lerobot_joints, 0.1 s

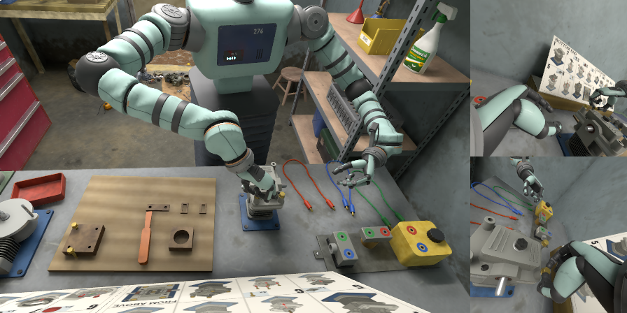R joints 83 57 -79 97 95 -51 28, 547 -104 158, -1 -1 -100, 68 74 -1, 3, tips 14 27 90, 15 50 92, 5 36 62. L joints 33 43 -24 85 131 -50 24, 541 136 157, -20 -95 -26, -98 21 0, 12, tips 13 -22 104, 13 -56 105, 5 -37 62. Torso joints 259. Base. Camera 871 -293 678, -65 24 -72, 29 96 6
{"right_j1.pos": 83.5, "right_j2.pos": 56.8, "right_j3.pos": -79.4, "right_j4.pos": 97.0, "right_j5.pos": 94.6, "right_j6.pos": -50.7, "right_j7.pos": 27.8, "right_grip.pos": 4, "right_thumb_x.pos": 14.3, "right_thumb_y.pos": 27.4, "right_thumb_z.pos": 90.2, "right_index_x.pos": 15.3, "right_index_y.pos": 49.7, "right_index_z.pos": 91.8, "right_middle_x.pos": 5.2, "right_middle_y.pos": 36.4, "right_middle_z.pos": 61.5, "left_j1.pos": 33.5, "left_j2.pos": 43.3, "left_j3.pos": -24.5, "left_j4.pos": 85.0, "left_j5.pos": 130.6, "left_j6.pos": -50.3, "left_j7.pos": 23.5, "left_grip.pos": 14, "left_thumb_x.pos": 12.7, "left_thumb_y.pos": -22.3, "left_thumb_z.pos": 104.2, "left_index_x.pos": 12.9, "left_index_y.pos": -56.4, "left_index_z.pos": 105.3, "left_middle_x.pos": 5.5, "left_middle_y.pos": -36.6, "left_middle_z.pos": 62.4, "t1.pos": 259.3, "forward.pos": 0.0, "left.pos": 0.0, "turn_left.pos": 0.0}

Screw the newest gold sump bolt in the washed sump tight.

{"right_j1.pos": 87.1, "right_j2.pos": 55.5, "right_j3.pos": -83.7, "right_j4.pos": 103.8, "right_j5.pos": 75.8, "right_j6.pos": -62.7, "right_j7.pos": 75.9, "right_grip.pos": 0, "right_thumb_x.pos": 15.4, "right_thumb_y.pos": 35.1, "right_thumb_z.pos": 86.8, "right_index_x.pos": 17.1, "right_index_y.pos": 40.6, "right_index_z.pos": 86.8, "right_middle_x.pos": 5.2, "right_middle_y.pos": 36.4, "right_middle_z.pos": 59.0, "left_j1.pos": 33.5, "left_j2.pos": 43.3, "left_j3.pos": -24.5, "left_j4.pos": 85.0, "left_j5.pos": 130.6, "left_j6.pos": -50.3, "left_j7.pos": 23.6, "left_grip.pos": 15, "left_thumb_x.pos": 12.9, "left_thumb_y.pos": -22.4, "left_thumb_z.pos": 104.4, "left_index_x.pos": 12.5, "left_index_y.pos": -56.0, "left_index_z.pos": 105.1, "left_middle_x.pos": 5.4, "left_middle_y.pos": -36.6, "left_middle_z.pos": 62.6, "t1.pos": 259.2, "forward.pos": 0.1, "left.pos": 0.0, "turn_left.pos": 0.0}
